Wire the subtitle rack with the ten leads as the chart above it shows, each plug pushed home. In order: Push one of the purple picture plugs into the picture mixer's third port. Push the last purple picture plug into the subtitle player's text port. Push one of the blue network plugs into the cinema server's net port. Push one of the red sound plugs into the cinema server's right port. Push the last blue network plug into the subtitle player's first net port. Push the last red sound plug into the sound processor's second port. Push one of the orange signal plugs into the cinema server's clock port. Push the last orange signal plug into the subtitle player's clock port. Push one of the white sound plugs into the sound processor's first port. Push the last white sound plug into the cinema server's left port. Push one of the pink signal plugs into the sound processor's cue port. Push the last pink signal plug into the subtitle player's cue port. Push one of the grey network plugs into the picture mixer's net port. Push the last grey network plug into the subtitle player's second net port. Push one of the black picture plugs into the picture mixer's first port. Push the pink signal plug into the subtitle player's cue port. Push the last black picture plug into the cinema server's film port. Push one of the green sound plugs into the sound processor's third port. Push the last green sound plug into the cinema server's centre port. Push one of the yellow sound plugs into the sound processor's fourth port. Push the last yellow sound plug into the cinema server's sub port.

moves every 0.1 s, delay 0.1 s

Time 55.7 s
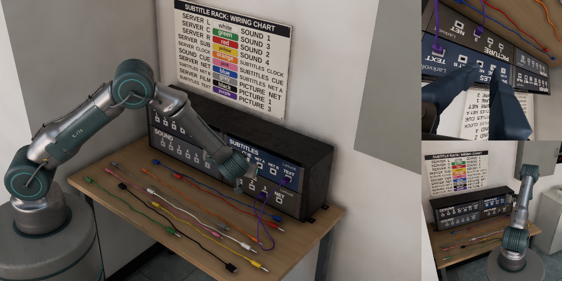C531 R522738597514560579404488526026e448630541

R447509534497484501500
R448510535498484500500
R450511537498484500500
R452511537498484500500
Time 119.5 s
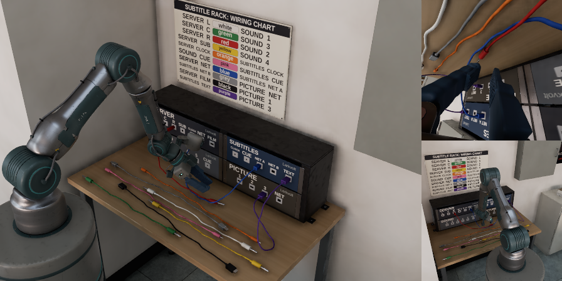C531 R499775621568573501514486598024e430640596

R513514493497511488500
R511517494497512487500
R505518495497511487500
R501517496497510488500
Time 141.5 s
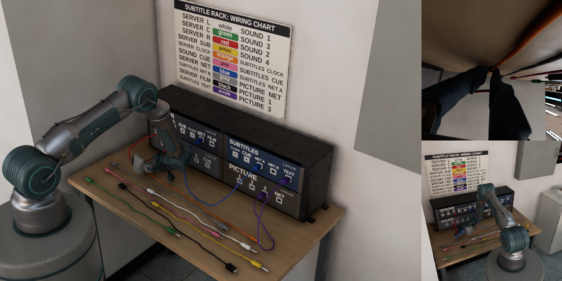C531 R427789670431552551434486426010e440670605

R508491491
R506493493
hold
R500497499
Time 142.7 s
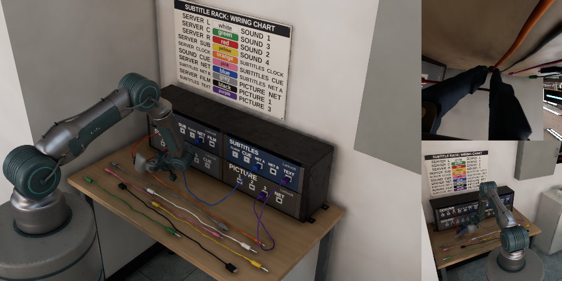C531 R428783665433548557430486430010e442664601

R483452480509514508500
R484446481509514507500
R485443483509514507500
R488440486509513506500
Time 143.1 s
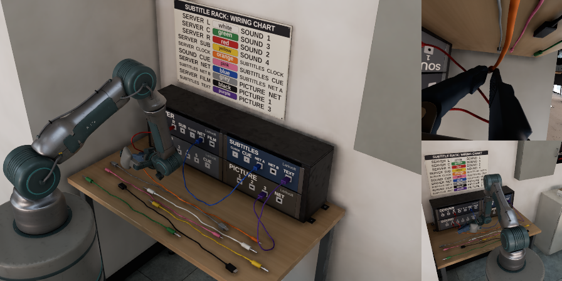C531 R423765658441536573420486442010e441652595

R490440488508513505500
R493439490507513504500
R494439491507513504500
R496439493507512503500
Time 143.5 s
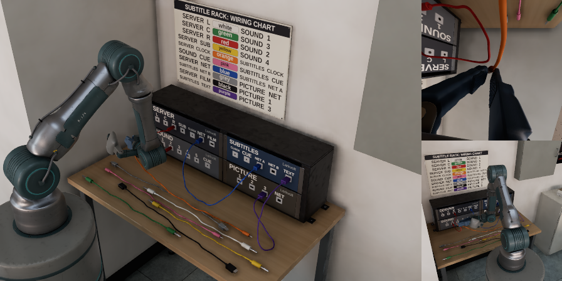C531 R420738653457524587410486459010e431630583

R498439494506512503500
R500438495505513502500
R501438495504513502500
R503438496504513501500
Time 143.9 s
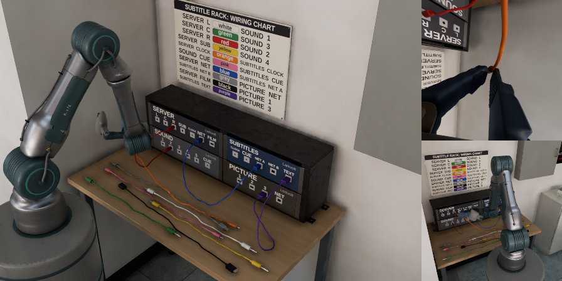C531 R420714651473517595404486476010e415612571

R506439497503512500500
R509439497502512500500
R514444497501512500500
R526465496500513500500
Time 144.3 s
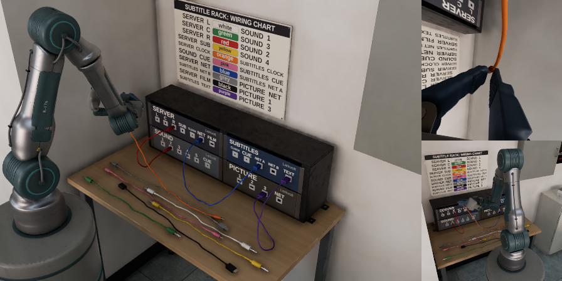C531 R424690650490515598401486492010e393599553

R537491496499513500500
R540521497498513500500
R534541499497512500500
R528552500496512500500
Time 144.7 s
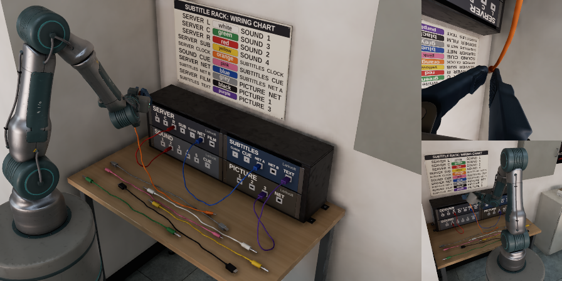C531 R438695649507518598401486510010e397601556

R526554501495513501500
R526555502494513501500
R525555505493512501500
R526554508492512502500
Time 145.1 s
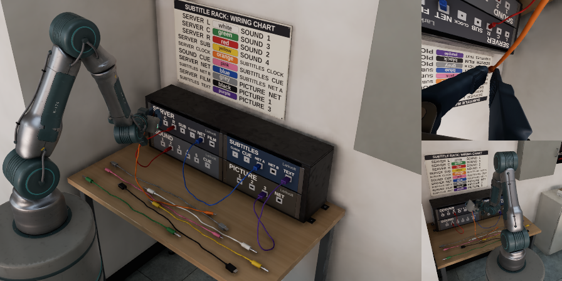C531 R450717651523525594405486527010e412610570

R527552510491512503500
R529550514491512503500
R530547518490512504500
R533541524490512505500
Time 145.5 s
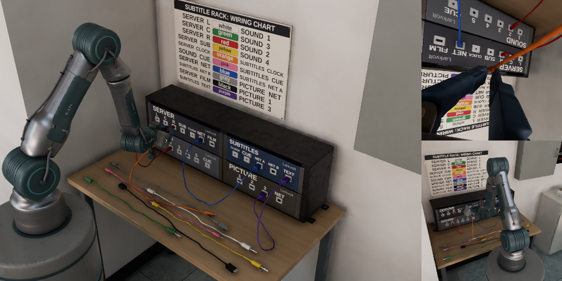C531 R462738656536538585411486544010e420622584

R534533528489511506500
R529522527490509506500
R521511521492508505500
R510503512
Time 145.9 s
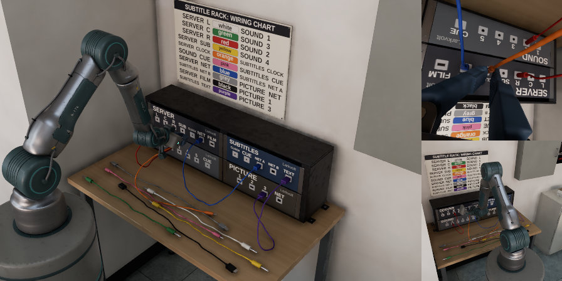C531 R474749667543551574419486557010e421628591

R503499504498502501500
hold
R499497500
hold
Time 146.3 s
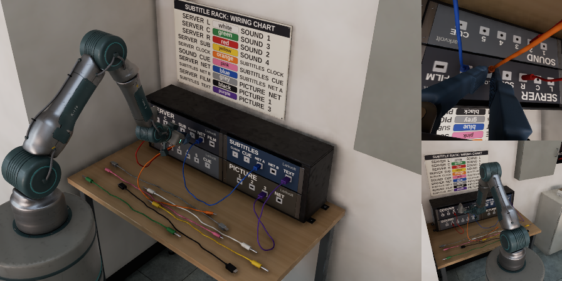C531 R475750668544553572420486558010e421628591

hold
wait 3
R500498500
R502498502
R503498503
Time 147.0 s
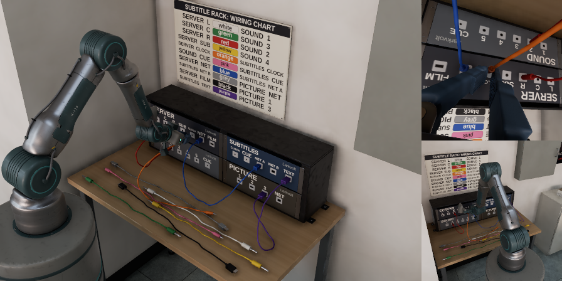C531 R475749668544553573420486558010e421628591

R503499504
R503499503
R503499504
R503498504
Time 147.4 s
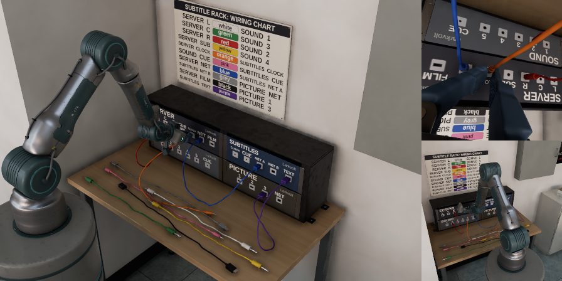C531 R477749670544553573420486558010e421628592

R502498504
R502498504
R503498504
hold
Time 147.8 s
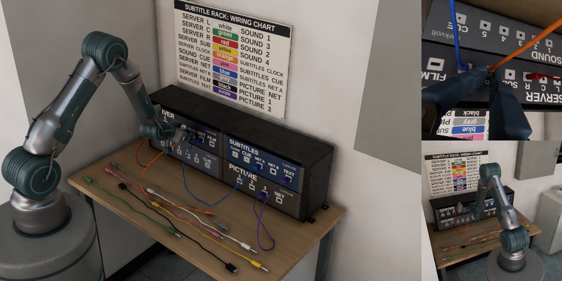C531 R478749671544553572420486558010e421629592

hold
hold
hold
R500498501503500497500
R500497501509500492500
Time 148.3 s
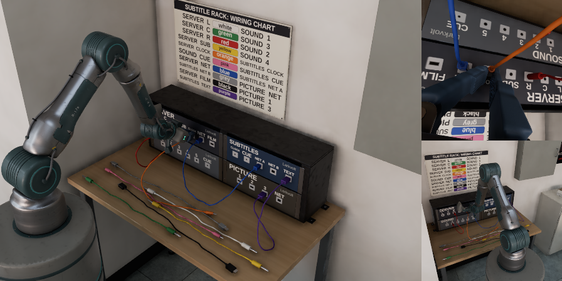C531 R479749672544553572420487558010e422630593

R500497501510500492500
R502497502
R503497503501500499500
R505497505
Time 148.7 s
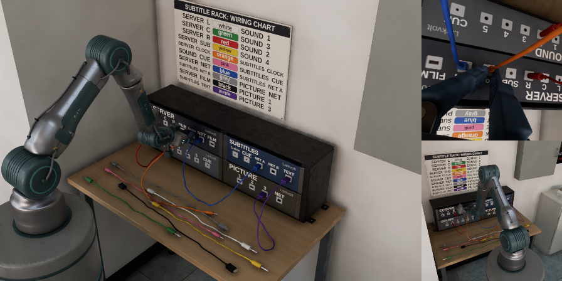C531 R479749672548543577419487557009e423633595

R505498506500500500497
R506498506504500496500
R506498507508500493500
R506498507507501494500
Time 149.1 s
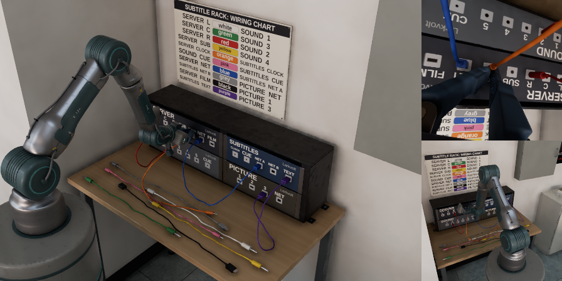C531 R479748673548539578418488556005e425635596

R500500500499500501500
hold
hold
hold
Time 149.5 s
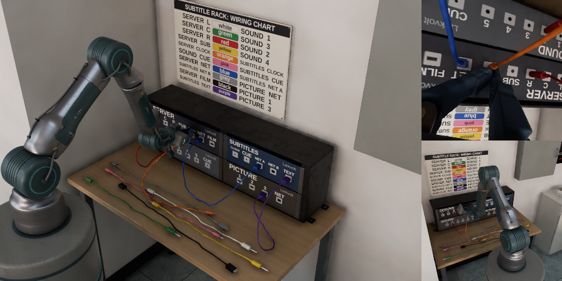C531 R480748673548539579418488556001e425634596

hold
hold
hold
hold
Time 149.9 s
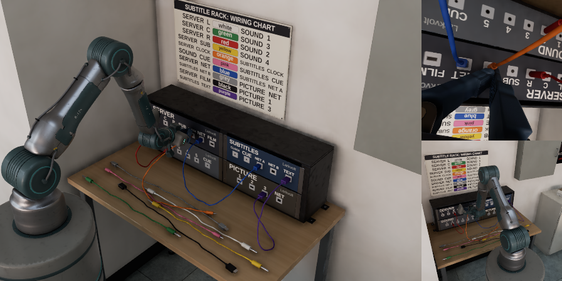C531 R480748673548538579418488556000e424634596

hold
hold
hold
hold
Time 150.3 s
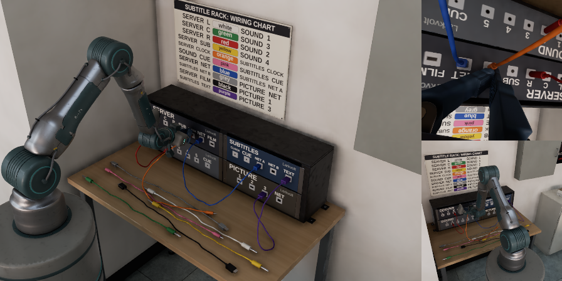C531 R480748673548538579418488556000e424634596

hold
hold
hold
hold
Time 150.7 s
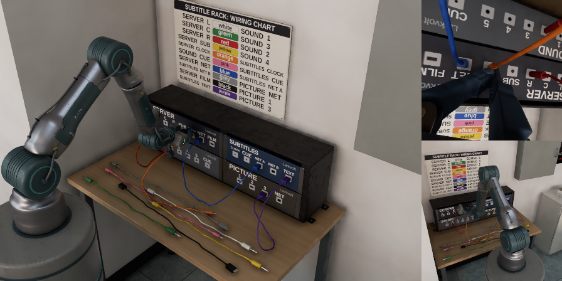C531 R480748673548538579418488556000e424634596

hold
hold
hold
hold
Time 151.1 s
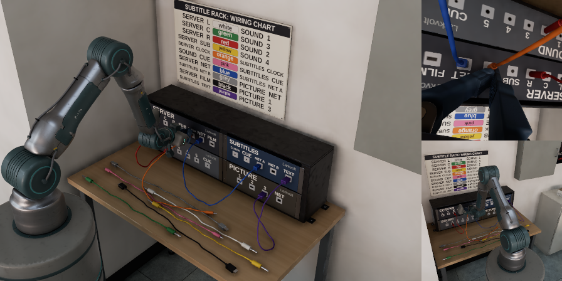C531 R480748673548538579418488556000e424634596

hold
hold
hold
hold
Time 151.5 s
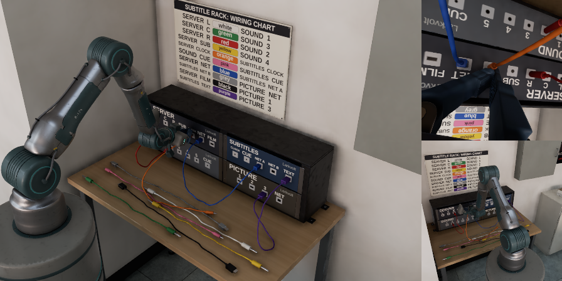C531 R480748673548538579418488556000e424634596

hold
hold
hold
hold
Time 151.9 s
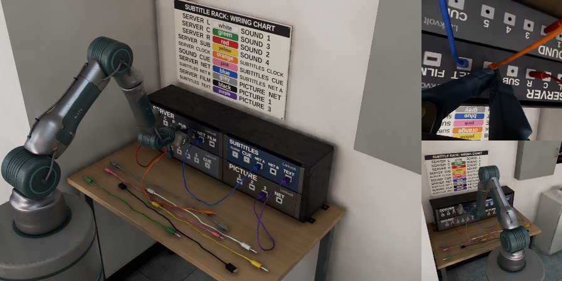C531 R480748673548538579418488556000e424634596

hold
hold
hold
hold
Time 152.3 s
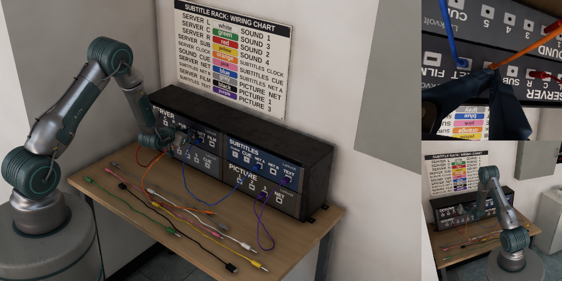C531 R480748673548538579418488556000e424634596

hold
hold
hold
hold
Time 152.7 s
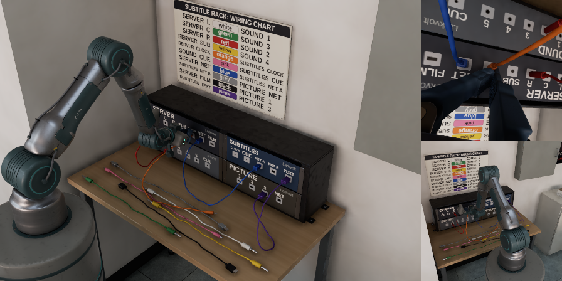C531 R480748673548538579418488556000e424634596

hold
hold
hold
hold
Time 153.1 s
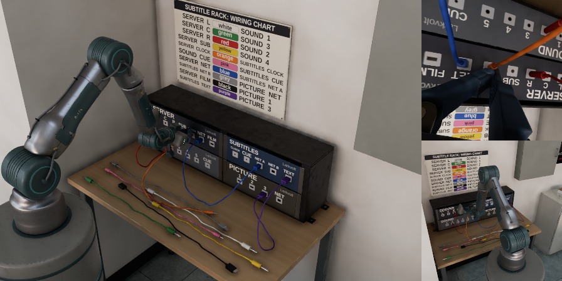C531 R480748673548538579418488556000e424634596

hold
hold
R499498498
R497495496499500501515
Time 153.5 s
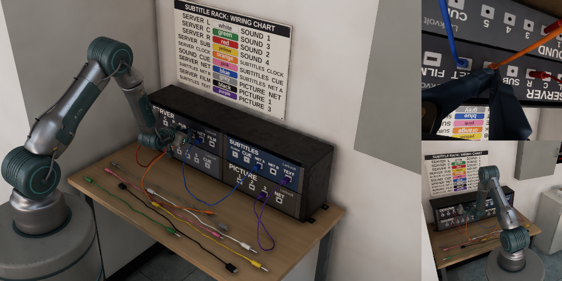C531 R480748673548538579418488556000e424634595

R494495494496500503500
R492497494493501506500
R492499495491501507500
R493499495491501507500
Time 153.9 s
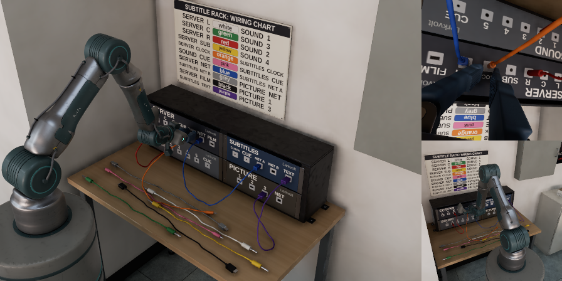C531 R478747671547546576419487558021e421629593

R495499496494500505500
hold
hold
hold
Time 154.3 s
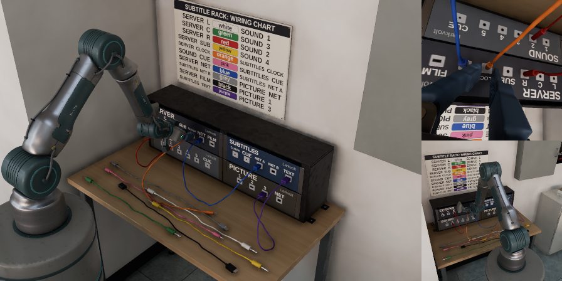C531 R476747670544554572420487559021e420627591

R500504502499500501500
R501509503498499502497
R502509502
hold
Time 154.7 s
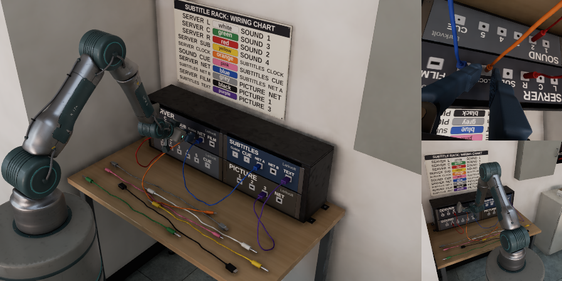C531 R477750671543556571420487558019e421629592

R500499498
hold
hold
R499499500500500500488
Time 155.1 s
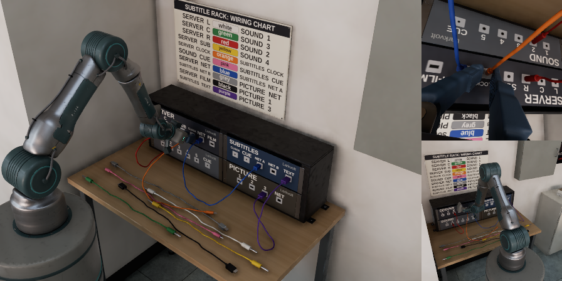C531 R477750671542556571420486558018e421629592

hold
hold
hold
hold
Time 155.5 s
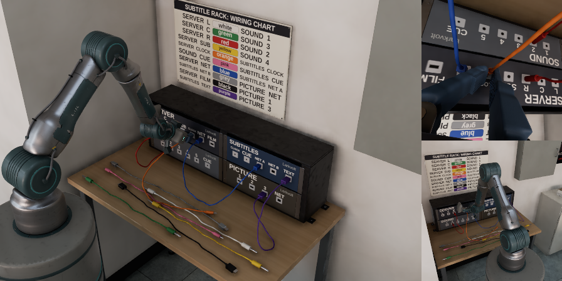C531 R477750671542556571420486558009e421629592

hold
R500498500
R502498502
R503498504
R505498506
R506497507
R507497508
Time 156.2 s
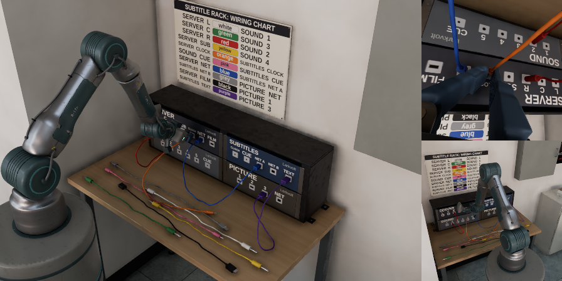C531 R478750671542557571420486558009e421629592

R506497508
hold
hold
hold
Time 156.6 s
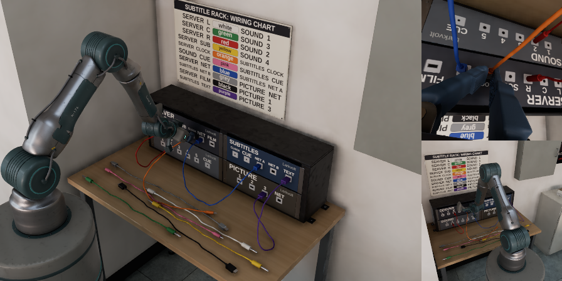C531 R479750672542557571420486558009e422629592

R500498503501500499510
R498498501501500499511
R497498501
hold
R498498498501500500500
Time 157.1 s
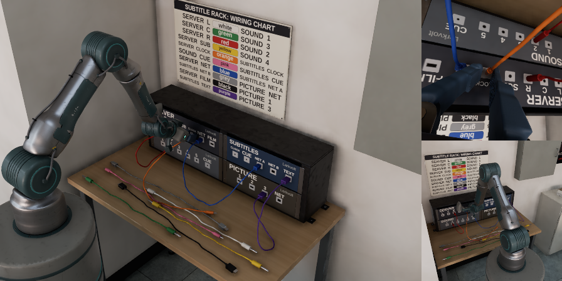C531 R478751673542557571420487558020e421629593

R497497496
R490492490
R481486481
R473479471
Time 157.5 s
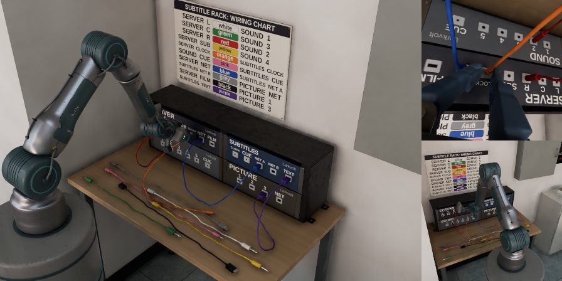C531 R476749670542556571420486558020e419626590

R470477464500501500500
R479482462499506501500
R492491462498512501500
R505501464498516502500
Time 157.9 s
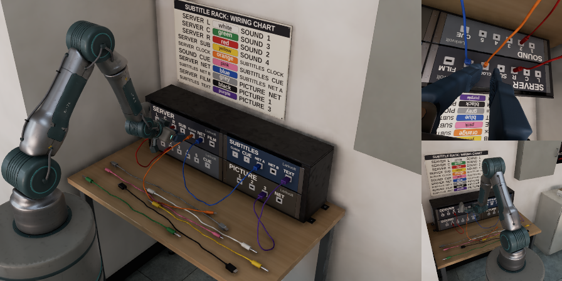C531 R466741656546557569423486563020e412616582

R513508464498518502500
R518513464497519503500
R519515465497520503500
R520515466498520502500
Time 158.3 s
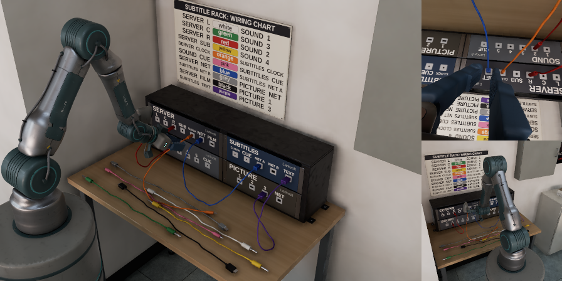C531 R472745642559561554441486580020e412616582

R520516467498519502500
R520516468498519503500
R520517468498519503500
R520517468499520503500
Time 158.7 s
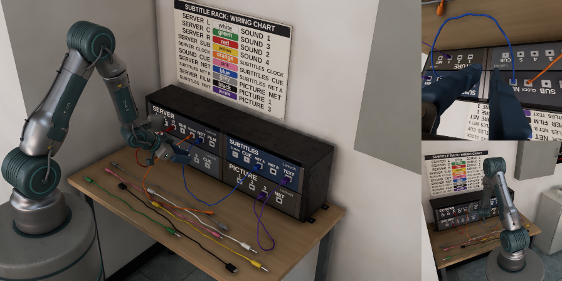C531 R480751629568564536465486592020e416620584

R520518468499520503500
R519518469499519503500
R519519469499519503500
R519519470499519503500
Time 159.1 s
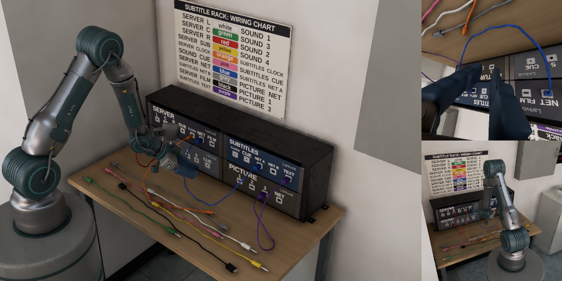C531 R488759616572568516491486599020e422625586

R517521471499519503500
R516523473500519503500
R514524476500519502500
R509522482500516502500
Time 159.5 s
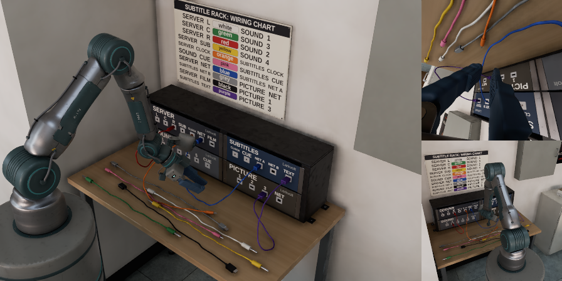C531 R496768605570571497518487598020e430632588

R504518490500513502500
R500510496
hold
hold
